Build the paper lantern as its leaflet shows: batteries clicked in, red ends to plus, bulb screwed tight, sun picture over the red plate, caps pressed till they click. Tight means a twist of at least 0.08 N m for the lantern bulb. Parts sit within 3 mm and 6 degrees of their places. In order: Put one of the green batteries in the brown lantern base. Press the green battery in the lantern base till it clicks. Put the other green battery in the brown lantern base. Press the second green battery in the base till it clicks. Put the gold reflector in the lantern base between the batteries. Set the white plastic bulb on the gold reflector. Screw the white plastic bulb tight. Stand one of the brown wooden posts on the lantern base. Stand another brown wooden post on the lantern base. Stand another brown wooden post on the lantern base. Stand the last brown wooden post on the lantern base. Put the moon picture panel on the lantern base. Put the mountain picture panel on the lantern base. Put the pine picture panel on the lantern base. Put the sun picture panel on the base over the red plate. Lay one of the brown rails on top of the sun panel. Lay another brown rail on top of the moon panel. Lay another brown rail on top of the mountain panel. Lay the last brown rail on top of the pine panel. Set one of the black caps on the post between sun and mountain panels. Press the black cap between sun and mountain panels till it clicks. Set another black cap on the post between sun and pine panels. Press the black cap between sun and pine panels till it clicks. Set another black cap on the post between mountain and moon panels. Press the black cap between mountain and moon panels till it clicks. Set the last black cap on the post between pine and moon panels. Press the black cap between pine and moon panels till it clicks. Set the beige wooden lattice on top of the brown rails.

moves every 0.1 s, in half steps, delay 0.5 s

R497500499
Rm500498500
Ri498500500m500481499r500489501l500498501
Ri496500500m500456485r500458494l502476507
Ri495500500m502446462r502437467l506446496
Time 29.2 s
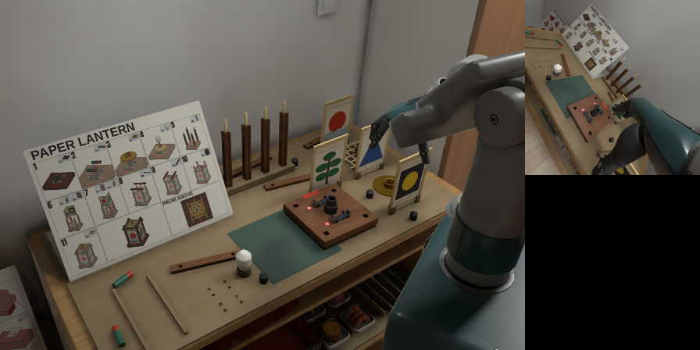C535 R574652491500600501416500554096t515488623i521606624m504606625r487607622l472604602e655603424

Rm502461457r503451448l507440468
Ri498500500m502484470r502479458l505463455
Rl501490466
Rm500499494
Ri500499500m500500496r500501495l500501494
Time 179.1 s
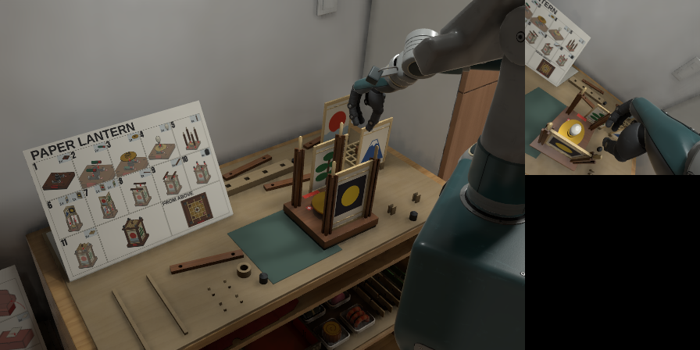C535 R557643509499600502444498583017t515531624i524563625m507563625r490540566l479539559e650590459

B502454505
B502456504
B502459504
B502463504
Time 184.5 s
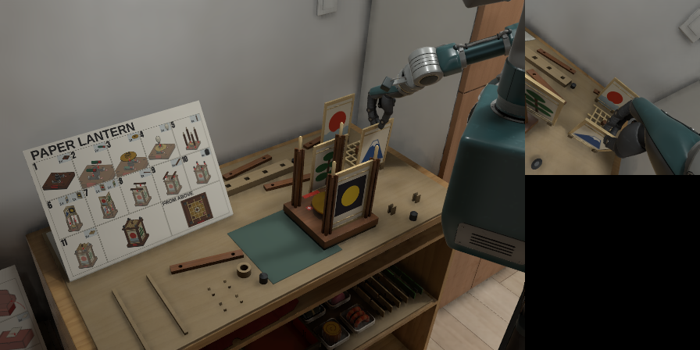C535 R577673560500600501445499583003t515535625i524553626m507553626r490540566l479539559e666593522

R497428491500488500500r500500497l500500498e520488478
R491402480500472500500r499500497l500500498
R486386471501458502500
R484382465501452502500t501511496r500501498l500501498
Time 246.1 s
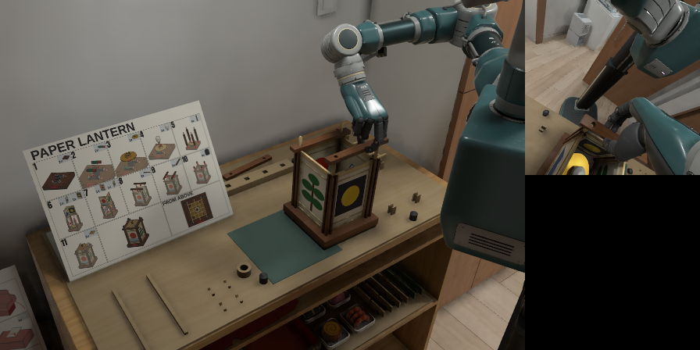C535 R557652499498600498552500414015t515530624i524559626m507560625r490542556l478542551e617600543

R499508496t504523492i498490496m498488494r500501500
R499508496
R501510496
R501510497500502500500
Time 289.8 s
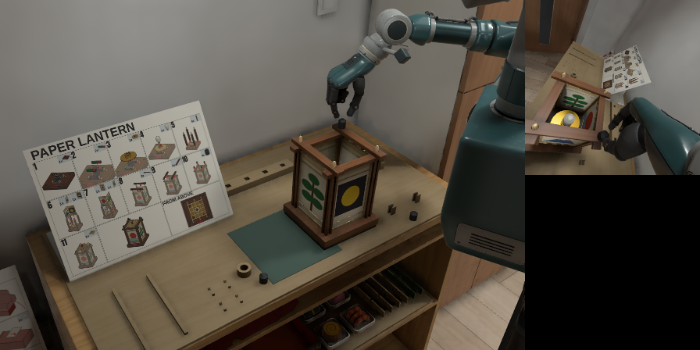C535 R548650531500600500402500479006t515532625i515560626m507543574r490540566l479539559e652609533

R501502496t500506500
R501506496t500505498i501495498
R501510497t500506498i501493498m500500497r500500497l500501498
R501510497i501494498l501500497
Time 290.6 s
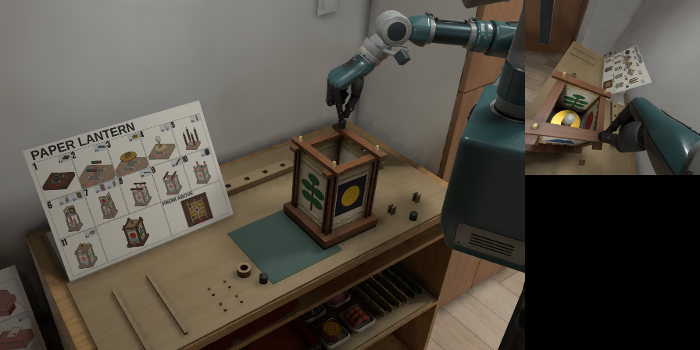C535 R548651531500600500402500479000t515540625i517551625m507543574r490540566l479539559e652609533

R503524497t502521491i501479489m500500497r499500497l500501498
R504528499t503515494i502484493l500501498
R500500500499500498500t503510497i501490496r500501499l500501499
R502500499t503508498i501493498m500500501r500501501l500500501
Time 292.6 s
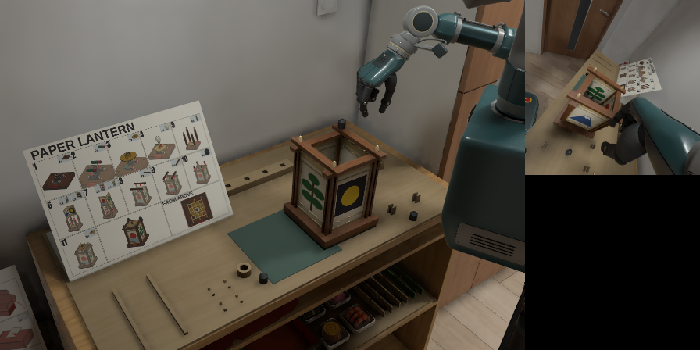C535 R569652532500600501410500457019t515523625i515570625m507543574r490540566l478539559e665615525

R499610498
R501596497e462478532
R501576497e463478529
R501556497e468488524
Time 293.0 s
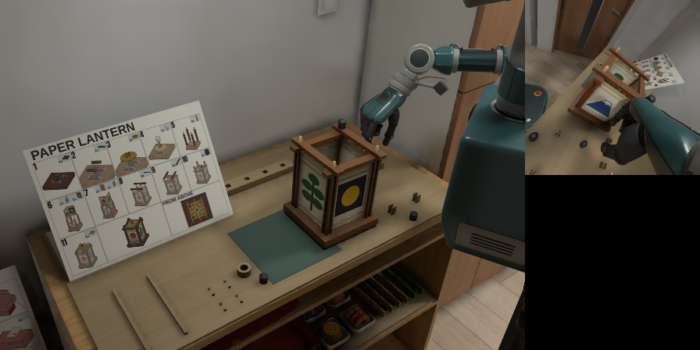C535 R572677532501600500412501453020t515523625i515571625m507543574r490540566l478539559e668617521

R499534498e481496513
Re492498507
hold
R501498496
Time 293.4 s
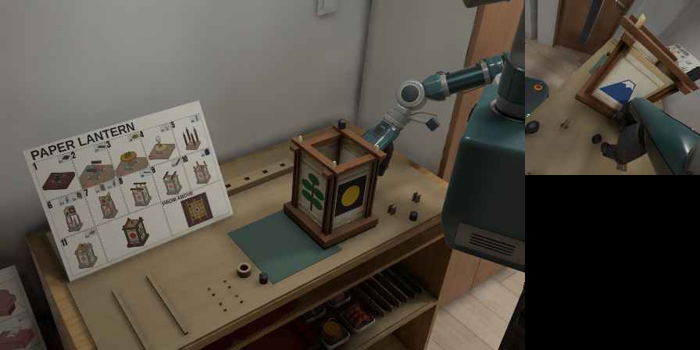C535 R573699533501600501412501453020t515523625i515571625m507543574r490540566l478539559e662613527

hold
R499504498
R499518498
R500526500
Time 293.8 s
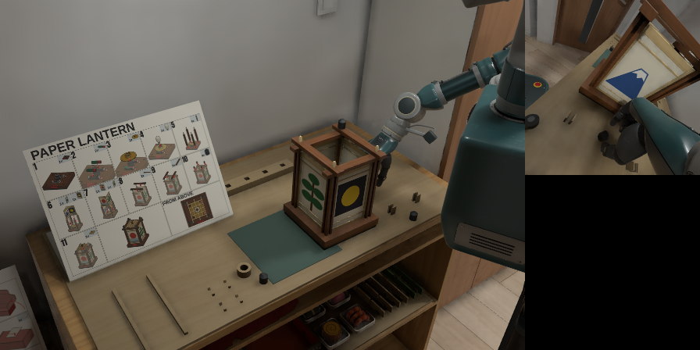C535 R573706533501600501412501453020t515523625i515571625m507543574r490540566l478539559e657611530

R500524500501500502500
R499516498
hold
hold
hold
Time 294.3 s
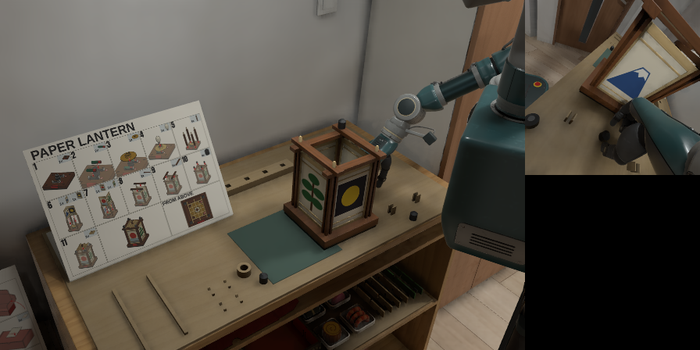C535 R572708533501600501412501453020t515523625i515571625m507543574r490540566l478539559e656611531

hold
hold
hold
R499498496
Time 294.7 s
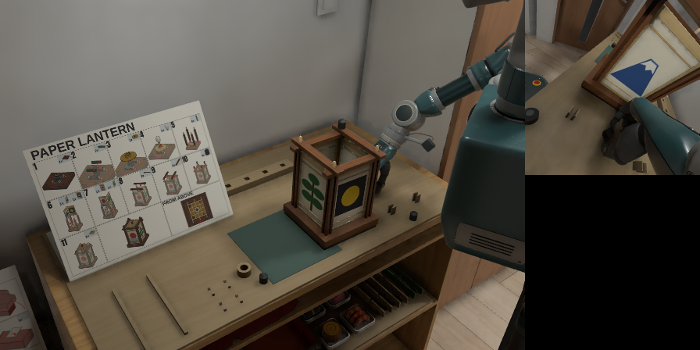C535 R572712533500600501412501453020t515523625i515571625m507543574r490540566l478539559e653611533

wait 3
Rt500507499i500496500
hold
Rt500506500i500496500
Rt500503500i500496500
Rt500503500i500496500
Rt500503500i500496500
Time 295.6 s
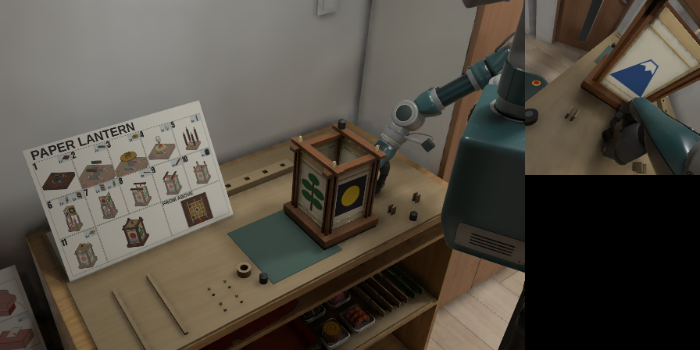C535 R572711533500600501412501453020t515523625i515571625m507543574r490540566l478539559e653611533

Rt500503500i500496500
Rt500504500i501495500
Rt500502499i500497499
Rt501509497i502491497m500500498r500500498l501500498
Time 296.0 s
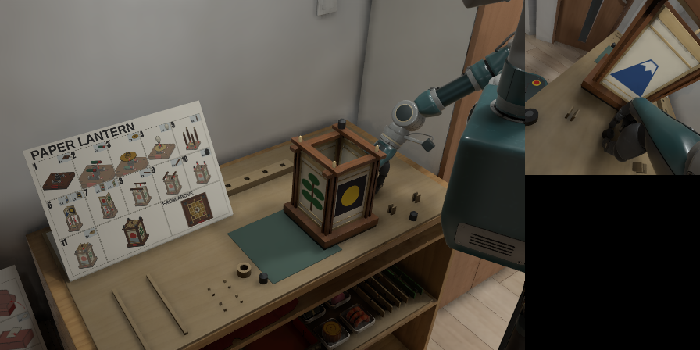C535 R572711533500600501412501453010t515530624i515566625m507543574r490540566l478539559e653611533

R501498497t501515495i502486495m500500497r500500497
Rt501516495i502485495m500500497r500500497l501500497
R501492497t501516495i502485495m500500497r500500497
R499480498t502516495m500500497r500500497l501500498
R499474498m500500497r500500497l500500498
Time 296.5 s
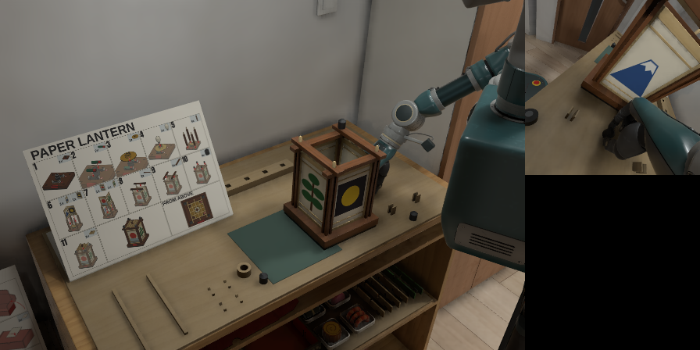C535 R572711533500600501412501453006t515532625i515562626m507543574r490540566l478539559e653611533

R501476496m500500497r500500497l500500498
R501484496
Ri503484495m500500497r500501497l500501498
hold
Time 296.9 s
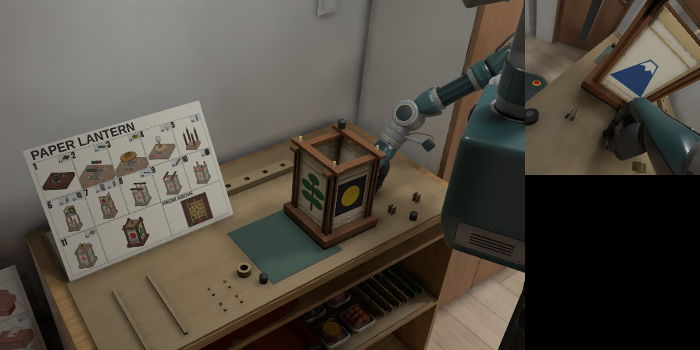C535 R572711533500600501412501453004t515533624i515561625m507544571r490540562l479539556e654611532

Rm500500497l500501498
R501498497
Ri502484494m500501498r499501499l500501499e497494505
hold
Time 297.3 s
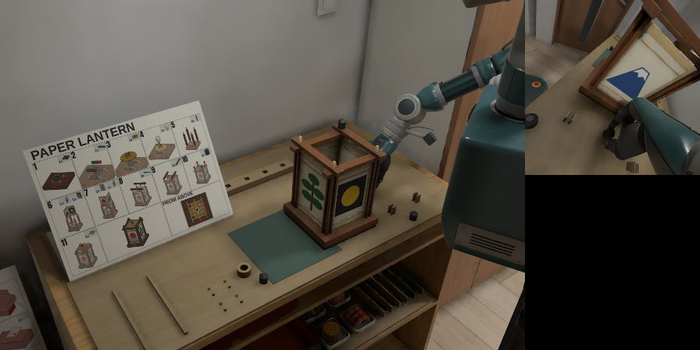C535 R572706533500600501412500453004t515534624i515561625m507544567r490540559l479539554e656611531

hold
Rr500502499
hold
hold
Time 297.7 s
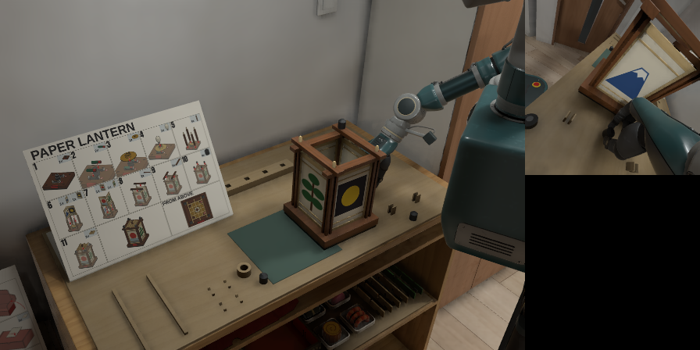C535 R572706533500600501412501453004t515534624i516561625m507544564r490541557l479541552e657611531

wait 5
R499500496500502500500
hold
hold
R501498497
hold
hold
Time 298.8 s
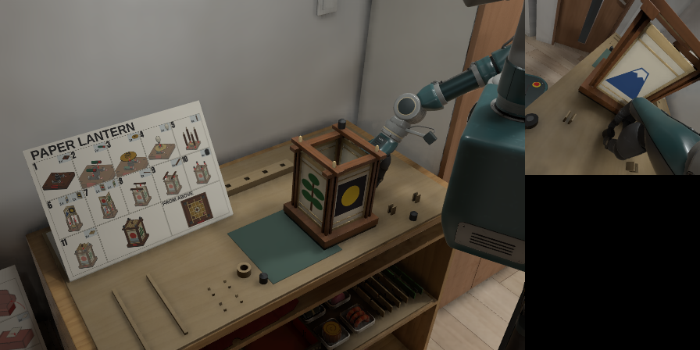C535 R572706533500600501412501453005t515533624i516561625m507545563r490543556l478541551e656610531

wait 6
R503470491t503516495
R505440484500498500500
R507412477
R506396475
R506386473500498500500
R506386473e537502466
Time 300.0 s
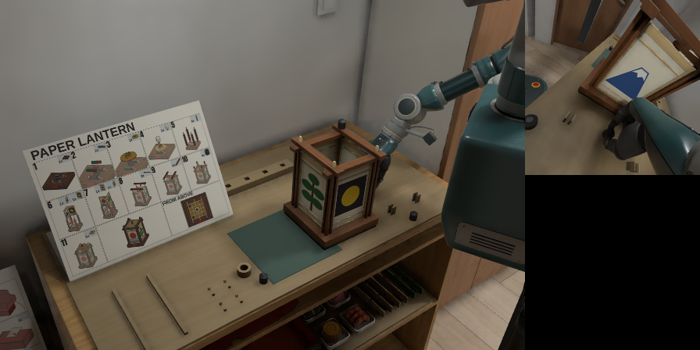C535 R572706533500600501411500454005t515533624i516561625m507545563r490543556l478541551e656610531

R501388472499498498500e528506476
R491390473499496498500e510506492
R462400475498492501500e478502522
R434414478498490501500e443502549
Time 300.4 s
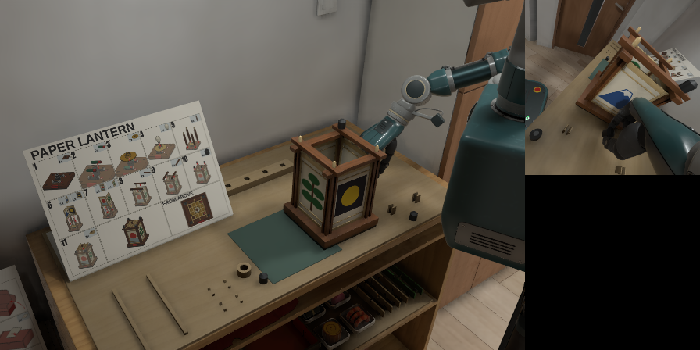C535 R573689529500600501412500453005t516533624i516561625m507545563r490543556l478541551e665609524

R406440485497488499500
R391462488498488501500
R384476488500486500500
R385480490501486502500
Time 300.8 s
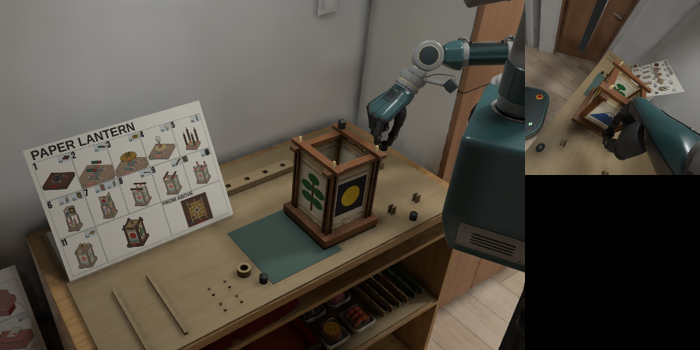C535 R573665524500600502412501452005t517533624i516561625m507545563r490543556l478541551e671609519

R388480487499488503500
R395482483499488503500
R413490472501488502500
R437500464501492502500
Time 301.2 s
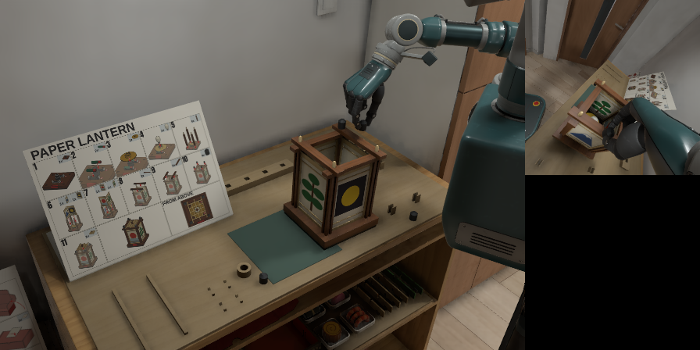C535 R555651521499600500417499445005t517533624i516561625m507545563r490543556l478541551e654608532

R468516473501496502500e465498503
R489526487e492500501
R501520496
hold
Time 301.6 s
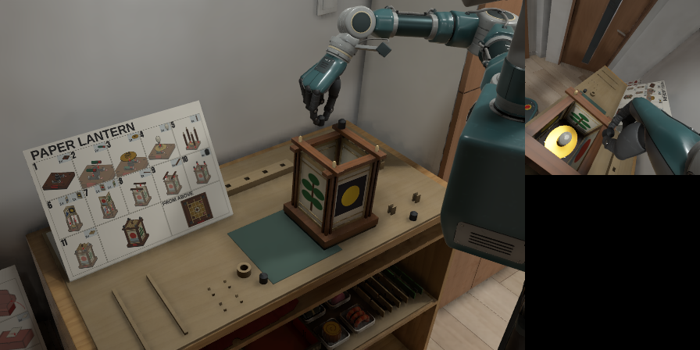C535 R530647518499600499423499437005t517533624i516561625m507545563r490543556l478541551e628606542

hold
hold
hold
Rt500516495
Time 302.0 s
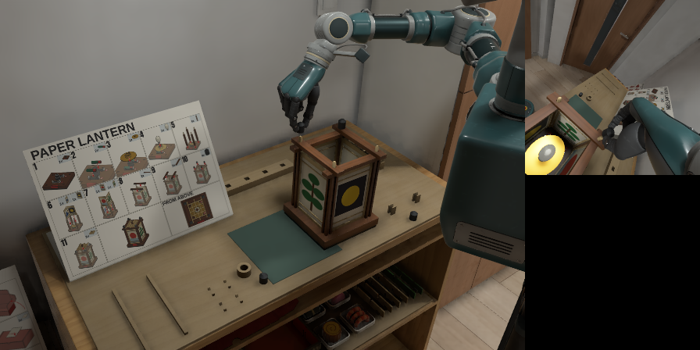C535 R521650514499600500426499433005t517533624i516561625m507545563r490543556l478541551e618605544

R503500497
hold
R501500497
hold
hold
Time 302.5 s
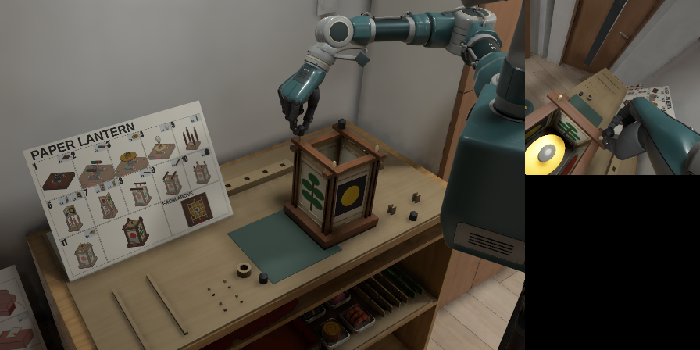C535 R521651514498600500425498433005t517533624i516561625m507545563r490543556l478541551e618606544

R504500499499500503500
R505502503499500504500
R504502501
hold
hold
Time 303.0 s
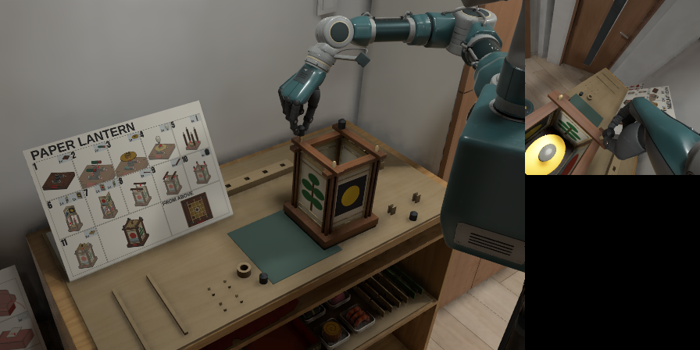C535 R521651514498600499425498433005t515533624i516561625m507545563r490543556l478541551e618606543

hold
hold
R501500497
R501504497
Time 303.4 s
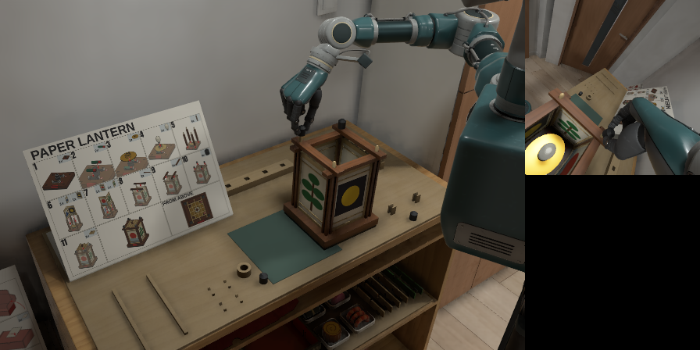C535 R522651514496600499425497433005t515533624i516561625m507545563r490543556l478541551e620606543

R501508497498500501500
R501508497
R501506497
R501508497t502516495i502485495
R501508496
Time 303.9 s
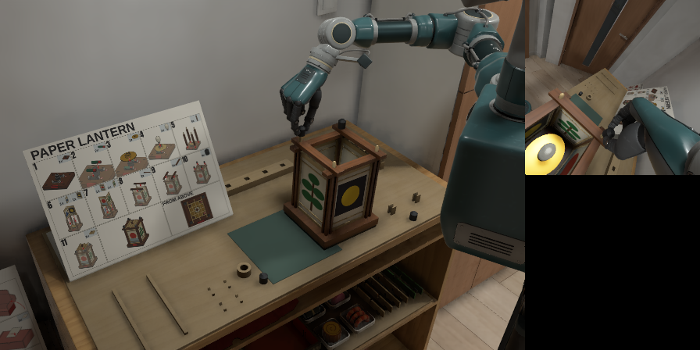C535 R522652514496600499426497433005t515533624i516561625m507545563r490543556l478541551e620606543

R501508496
R501506496
R501502497
hold
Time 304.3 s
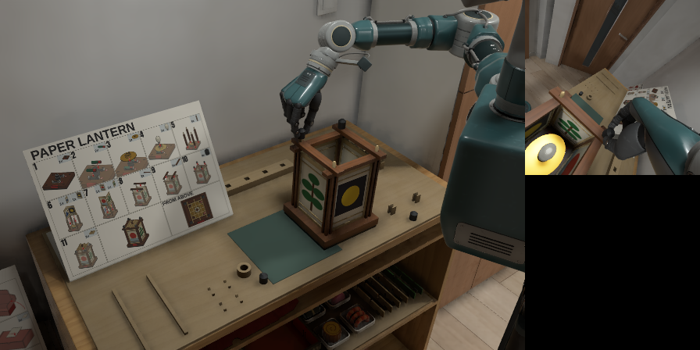C535 R522654514496600498426496433005t515533624i516561625m507545563r490543556l478541551e620607543

hold
Rt501508498i501492498
Rt500499500i500499500
Ri500501500
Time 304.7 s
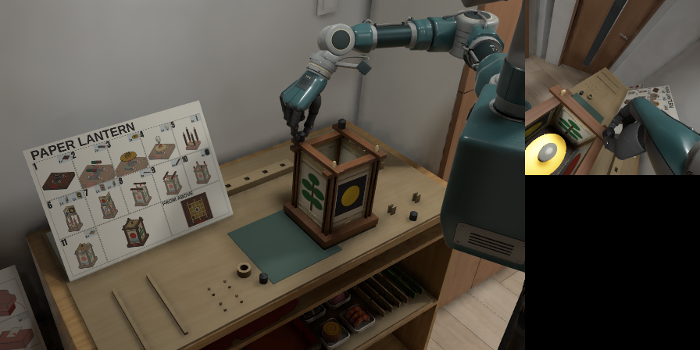C535 R522655514496600498426496433005t516534624i515561625m507545563r490543556l478541551e620607543

Rt500499500i500501500
Rt500499500i500502500
Rt500498500i500502500
Rt500495500i500504500m500499504r500498504l500500502
Ri500503500l500499503
Rm499500506r500498507l501498506
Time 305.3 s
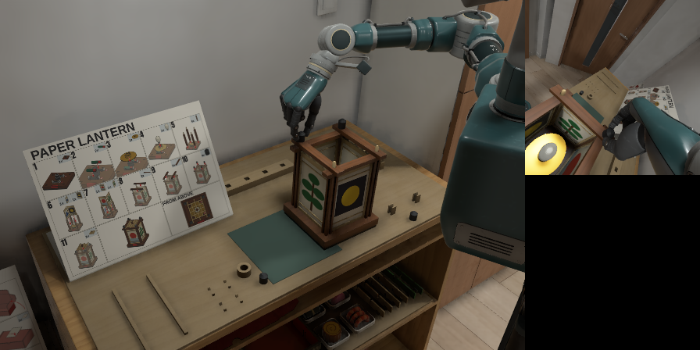C535 R522655514496600498426496433008t516532624i515563626m507545563r490543556l478541551e620607543

Rm499500506
R501492496m500500505r500500504l500500503
R501478496m500499504r500500502l500500502
R501472496503500497500m500500502r500500502
